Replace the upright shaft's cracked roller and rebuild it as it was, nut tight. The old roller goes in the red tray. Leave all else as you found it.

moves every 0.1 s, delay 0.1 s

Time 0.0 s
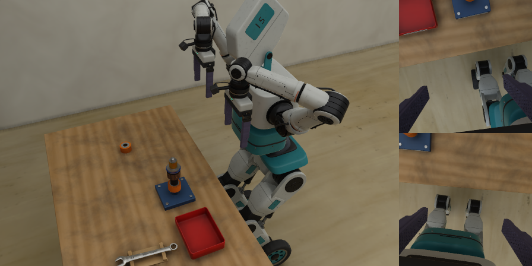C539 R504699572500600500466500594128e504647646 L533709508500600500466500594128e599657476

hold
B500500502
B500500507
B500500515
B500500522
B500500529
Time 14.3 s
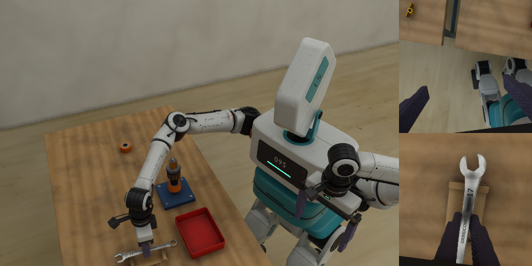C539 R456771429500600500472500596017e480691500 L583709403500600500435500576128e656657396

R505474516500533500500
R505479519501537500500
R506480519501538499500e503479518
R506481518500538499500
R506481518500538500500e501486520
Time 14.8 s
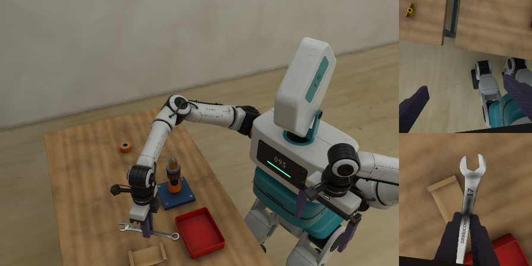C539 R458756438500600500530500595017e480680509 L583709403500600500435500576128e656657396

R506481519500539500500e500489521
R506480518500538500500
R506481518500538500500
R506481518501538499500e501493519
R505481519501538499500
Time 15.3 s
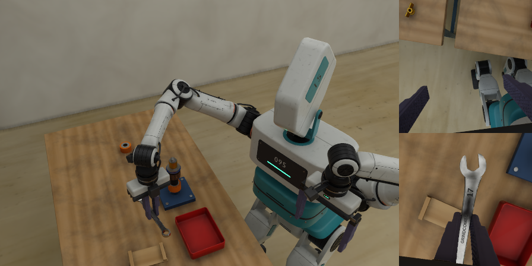C539 R461746448499600500587501550017e482672520 L583709403500600500435500576128e656657396

R505481518500538500500
R506481519500538500500e502494521
R506482523500536500500
R506489531501528500500
R506495536501518499500e501503535
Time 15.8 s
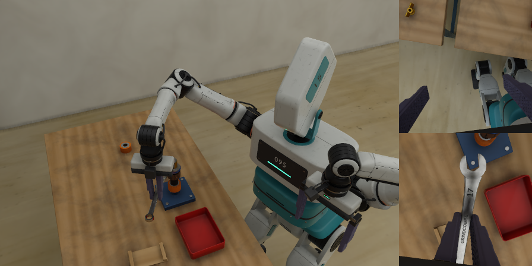C539 R464736459500600500598500481017e483668532 L583709403500600500435500576128e656657396

R505499531500509499500e497511531
R503501521e497509521
R501501510501500500500e499504509
hold
hold
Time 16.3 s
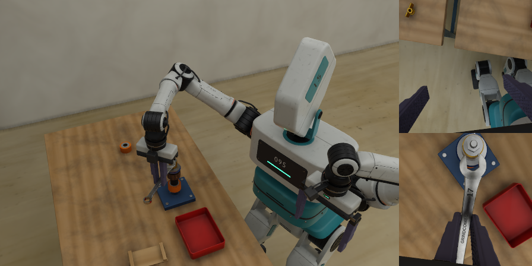C539 R466735473500600500593500464017e482671546 L583709403500600500435500576128e656657396

hold
hold
R500500502
R500500504
R501500505
R501500505
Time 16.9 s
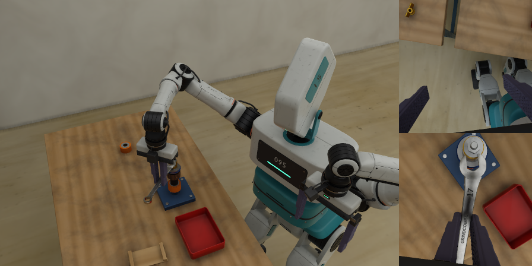C539 R466735474500600500593500464017e482671547 L583709403500600500435500576128e656657396

R500500505
R500500506
R501500508
R501500509
R500501509
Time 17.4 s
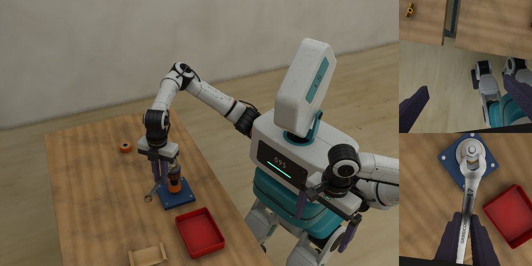C539 R467735475500600499593499462017e482672549 L583710403500600500435500576128e656657396

R499500506
R499500505
R499500505
hold
hold
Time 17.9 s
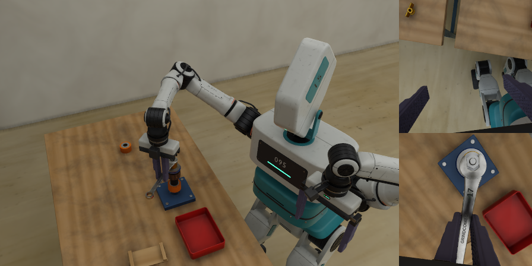C539 R468735479501600500593499463017e483673552 L583709403500600500435500576128e656657396

hold
R503500500500493501500
R507500498500487501500
R510499498500483500500
R514498497500480499500
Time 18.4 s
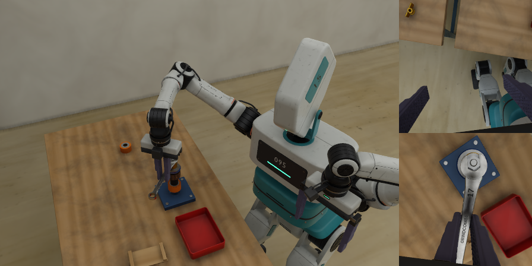C539 R470735478499600500596501472017e483673552 L583709403500600500435500576128e656657396

R515499498500479499500
R515499499500479499500
R514499501500480499500e501498501
R514499502500481499500
R513499503501481500500
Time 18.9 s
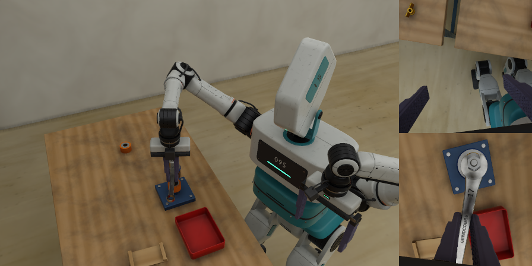C539 R478735478500600499600500506017e483673553 L583709403500600500435500576128e656657396

R512499503501481500500
R511499504501482500500
R511499504500483500500
R509499504500485500500
R507500504501487500500
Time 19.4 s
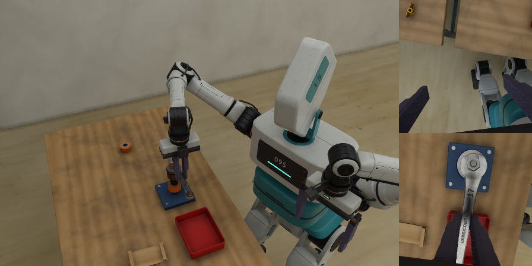C539 R485735480500600499592500538017e482674555 L583709403500600500435500576128e656656396

R503500502
hold
R498499500500499500500
hold
hold
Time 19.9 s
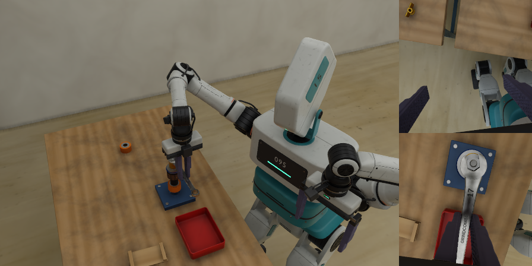C539 R487735480501600500589499546017e482675555 L583709403500600500435500576128e656657396

R504500493
R510500485500499501500
R516500473500496501500e502485474
R516502464500492500500e501485464
R499512462500482500500e495497463
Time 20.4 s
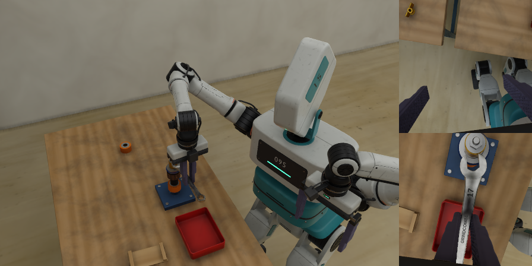C539 R491735474500600500588500548017e482671549 L583709403500600500435500576128e656657396

R479522463499473500500e490511467
R468526465499469499500e488518469
R466526467499467500500e489519469
R466526467499467501500e491520469
R465527467499467501500e494521468
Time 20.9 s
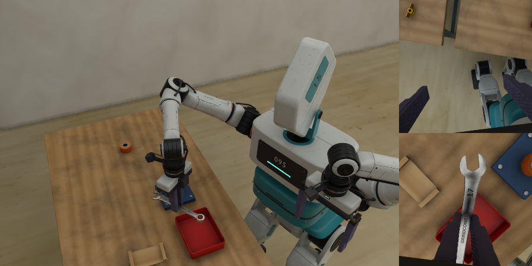C539 R480747453501600501548499588017e478676529 L583709403500600500435500576128e656656396

R464527467499467501500
R464527467499468501500
R465527467499468501500
R467528469500469501500
R475535477500477501500
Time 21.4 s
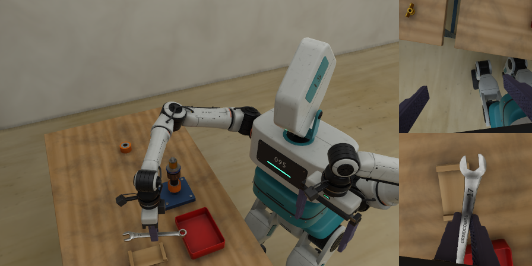C539 R461763434501600500487500599017e476689509 L583709403500600500435500576128e656657396

R484539486499486501500
R491532495499493501500
R497522499499498501523
R499511500
R499504501
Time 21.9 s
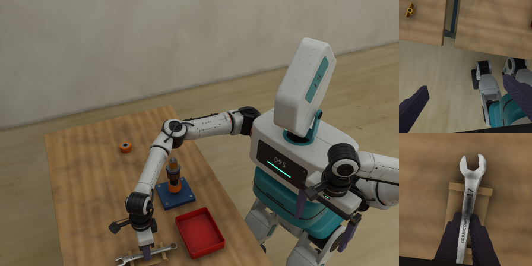C539 R456778429500600500468500595017e478701500 L583709403500600500435500576128e656657396

hold
hold
hold
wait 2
R500490500
R500479500501501500500
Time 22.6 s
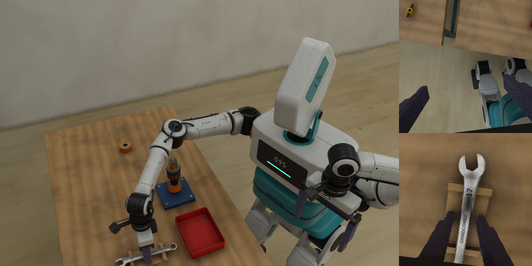C539 R455779429500600500468500595040e477701500 L583709403500600500435500576128e656657396

R501467503500507500500e502480503
R503460508500514500495
R505465517500528500500
R507475524500541500500
R507480527500546500500
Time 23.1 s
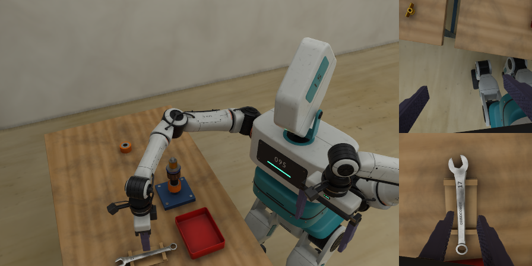C539 R457762433500600500492500600040e477691505 L583709403500600500435500576128e656657396

R508480527501548499500
R508480527501548499500e501481526
R508480527500548499500e503480528
R508480527500548499500e503483527
R508480527500548499500e504484527
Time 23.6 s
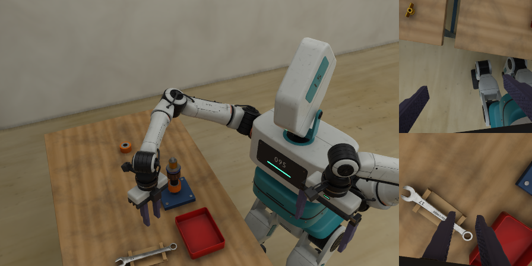C539 R461751448500600500574501568035e477681522 L583710403500600500435500576128e656657396

R508480527501548500500
R508480527501548500500
R507480527500548500500
R508480527500548499500e510486526
R508480527500548499500e512486525
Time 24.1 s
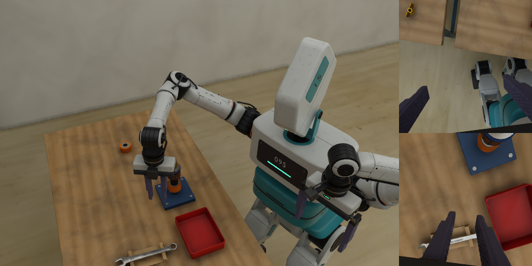C539 R465740463499600500598501482035e480673537 L583710403500600500435500576128e656656396

R508480527501548500500
R508480527501547499500e507497524
R507480527500547499500e506500525
R507481527500548500500e508499524
R508483527501548500500e506503522
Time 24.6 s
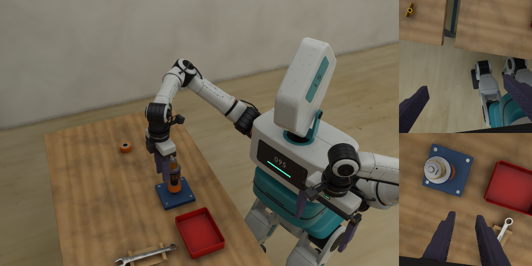C539 R469730477500600499554499416035e485669552 L583709403500600500435500576128e656657396

R508489527501548499500e503509522
R507496527501548499500e502512523
R508501527501547500500e502515523
R508504526501546500500e502517522
R506510521501538500500e501517519
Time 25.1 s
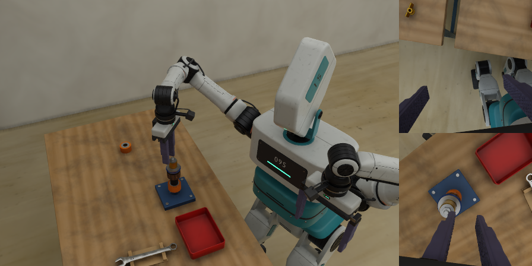C539 R473724492500600499466499406035e487674566 L583709403500600500435500576128e656657396

R504517515500528499500e498520514
R502519508500515499500e497517509
R501517503501505500473
R500510500
hold
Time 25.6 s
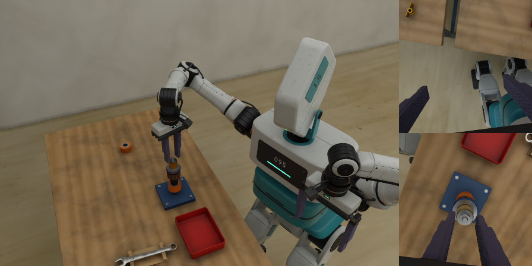C539 R475732500500600500423500437035e486683573 L583709403500600500435500576128e656657396

R500501500
hold
hold
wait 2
R499500499499487500500
R499500499499473500500
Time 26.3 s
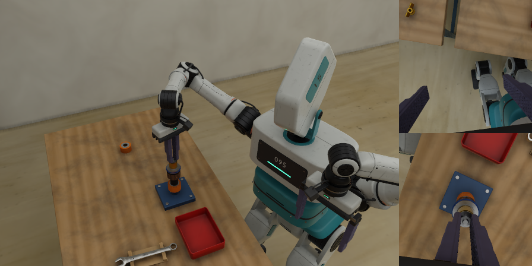C539 R476733501500600500423500436016e486684572 L583709403500600500435500576128e656657396

R499500499500460500500
R499500499500450500500
R499500499499446500500e499503500
R499500499499446500500
R499500499500445500500
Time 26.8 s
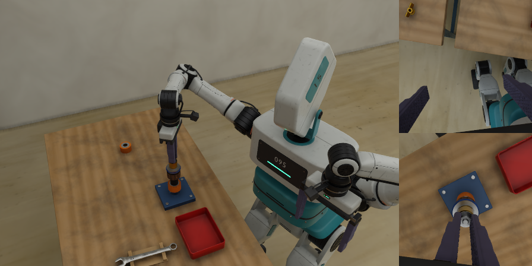C539 R476733501500600500479500402016e485686572 L583709403500600500435500576128e656657396

R499500499499445500500
R499500499499446500500e499502500
R499500499500445500500
R499500498499445500500
R499500498499445500500
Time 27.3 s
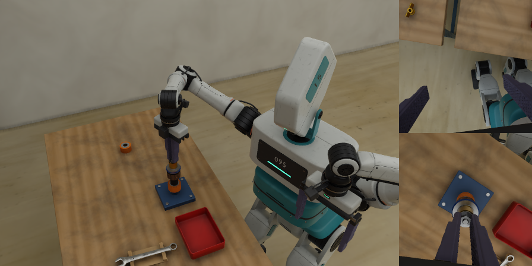C539 R476733501500600500580500440016e484687572 L583709403500600500435500576128e656656396

R499500498500445500500e499502499
R499500498500445499500
R499500498500446499500
R499500498499446500500e499502500
R500500498499445500500
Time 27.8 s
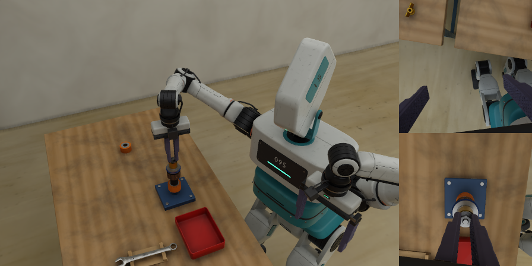C539 R476733501500600501592499538016e483690571 L583709403500600500435500576128e656657396

R500500499499445500500
R500500499499445499500
R500500499500445499500e499501499
R500500499500446500500
R500500499500446500500
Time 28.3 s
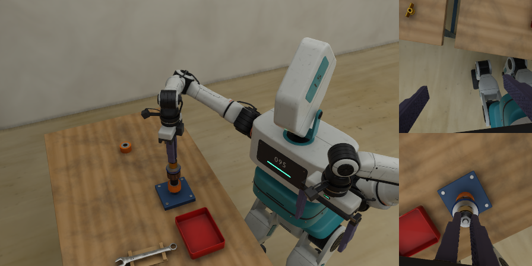C539 R476733501500600501514499599016e482691571 L583709403500600500435500576128e656657396

R500500499500446499500
R500500499500447500517e500500500
R500500499500456500500
R500500499500468500500
R500500500500482500500
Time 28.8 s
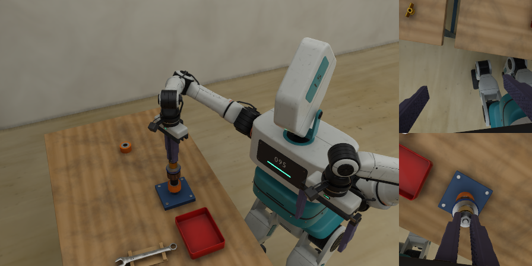C539 R476733500500600500426499567020e482692570 L583709403500600500435500576128e656657396

hold
hold
hold
hold
hold
R500500500500512500500
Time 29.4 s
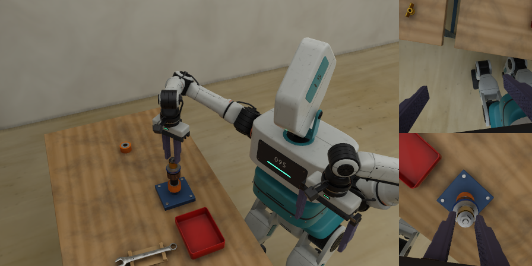C539 R476733500499600500416499555033e482692570 L583709403500600500435500576128e656657396

R500500500500526500500
R500500500500539500500
R500500500500548500500e502496501
R500500500500551500500
R500500500500552500500
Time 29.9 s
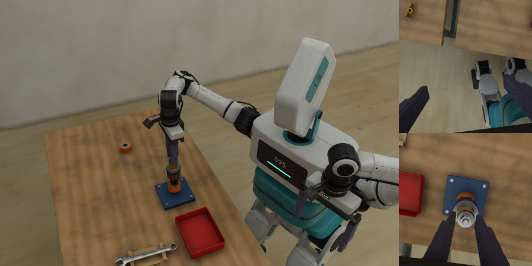C539 R476733500500600501458499591033e482692570 L583709403500600500435500576128e656657396

R500500500500552500500
R500500500499552500500e503496503
R500500500499552500500
R500500500500552500500
R500500500500552500500
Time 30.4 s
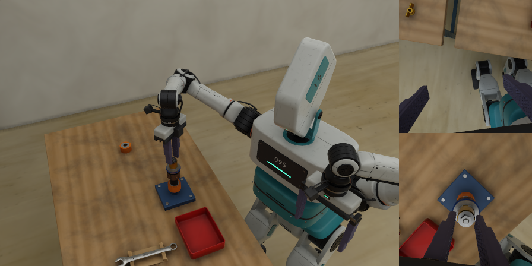C539 R476733501500600500562500579033e483690571 L583709403500600500435500576128e656656396

R500500500500552500500e502496501
R500500500500552500500
R500500500500552500500
R500500500500552500500e503496503
R500500500500552500500
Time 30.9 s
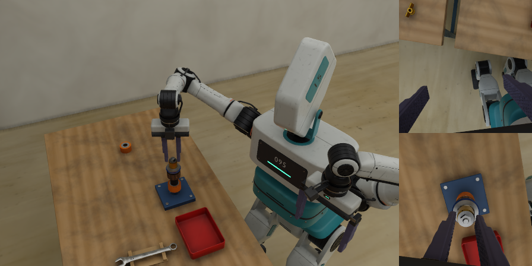C539 R476733501500600500600500491033e483689571 L583709403500600500435500576128e656656396

R500499500500552500500
R500500500500552500500
R500500500500552500500e502496500
R500500500500552500500
R500500500500552500500
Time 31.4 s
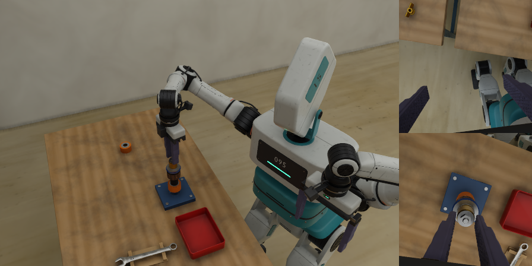C539 R475733501500600500546500411033e484687572 L583709403500600500435500576128e656657396

R500500500500552500500e503495501
R500500500500552500500
R500500500501552500500
R500500500501552500500
R500500500500551500500e503494501
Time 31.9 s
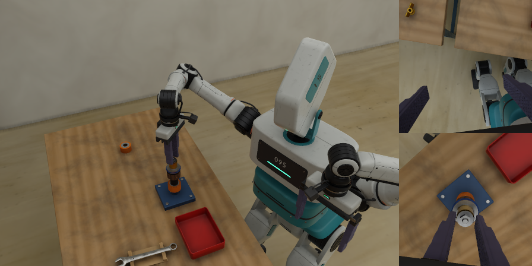C539 R475733501500600500451500413033e486685572 L583709403500600500435500576128e656657396

R500500500500542500500
R500500500500531500500
R500500500500517500500
hold
hold
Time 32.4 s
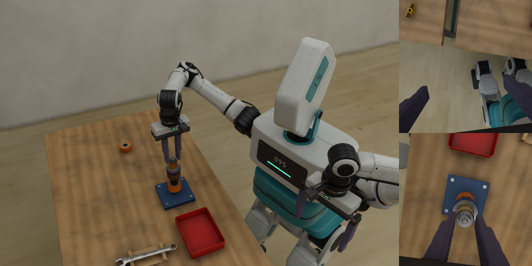C539 R475733501500600500411500455033e486683573 L583709403500600500435500576128e656656396

R500500500500500500476
hold
hold
hold
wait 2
R500500500500498500500
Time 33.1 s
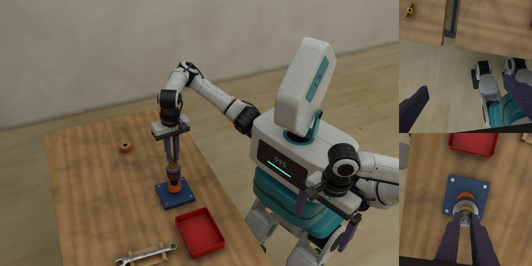C539 R476733501500600500411500455017e486684573 L583709403500600500435500576128e656656396

R500500500500488500500
R500500500500475500500
R500500500500462500500
R500500500500453500500e499502500
R500500500500449500500
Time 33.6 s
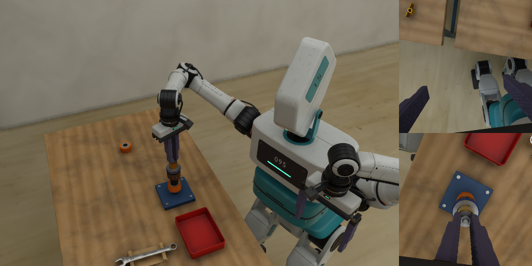C539 R476733501500600500426500433016e486685573 L583709403500600500435500576128e656656396

R500500500500448500500
R500500500500448500500
R500500500500448500500e499502500
R500500500499447500500
R500500500500447500500
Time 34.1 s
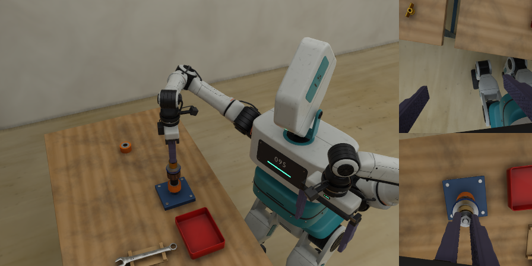C539 R476733501500600500524500403016e485686572 L583709403500600500435500576128e656656396

R500500500500448500500
R500500500500448500500e499502499
R500500500500448500500
R500500500500448499500
R500500500500448500500e499502500
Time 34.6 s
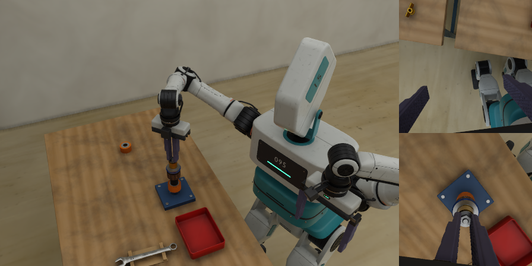C539 R476733501500600500595500468016e484688572 L583710403500600500435500576128e656657396

R500500500500448500500
R500500500500448499500
R500500500500448499500e499502500
R500500500500448500500
R500500500500448500500
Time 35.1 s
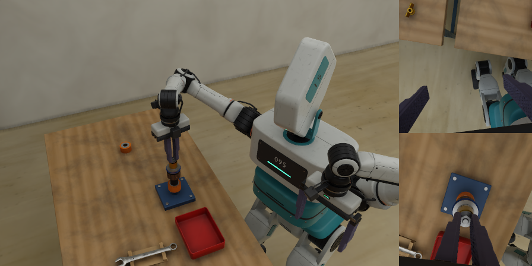C539 R476732501500600500578500562016e483690571 L583709403500600500435500576128e656656396

R500500500500448500500
R500500500500448500500e499502499
R499500500500447500500
R499500500500447500500
R499500500500448500500e500499499
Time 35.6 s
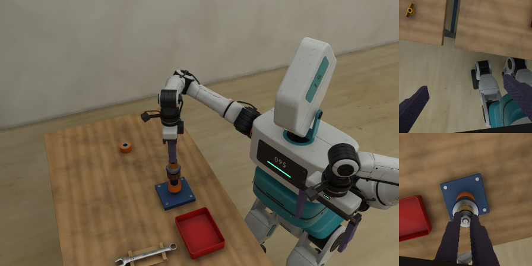C539 R476732501500600500500500600016e482692571 L583710403500600500435500576128e656657396

R500500500500450500517
R500500500500458500500
R499500500500469500500
R499500500500483500500
hold
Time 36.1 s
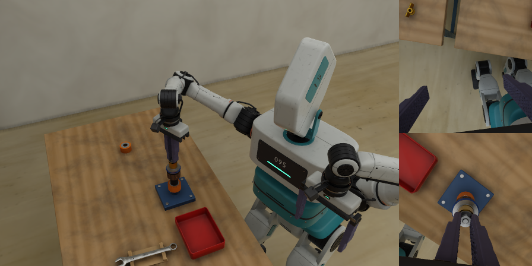C539 R476732501500600500422500563016e482693570 L583709403500600500435500576128e656657396

R500500500500499500500
hold
hold
hold
R500500500500513500500
R500500500500526500500
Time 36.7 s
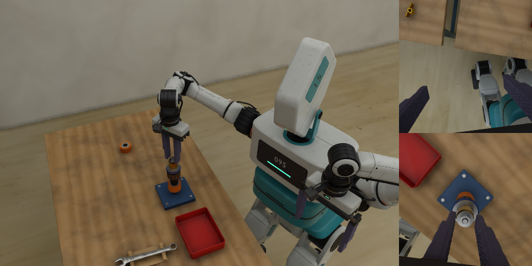C539 R475732501500600500416500555033e481693570 L583709403500600500435500576128e656657396

R500500500500538500500
R500500500500547500500e502495500
R500500500500551500500
R500500500500552500500
R500500500500553500500
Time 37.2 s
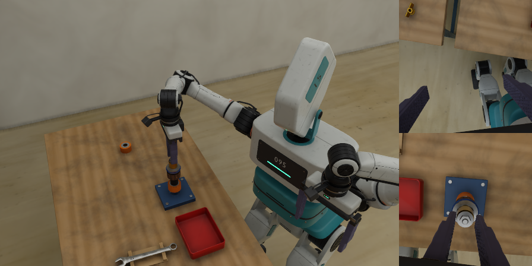C539 R475732501500600500466500594033e482692571 L583709403500600500435500576128e656657396

R500500500500553500500e502495501
R501500500500552500500
R501500500500552500500
R500500500500552500500
R499500500500552500500e503496502
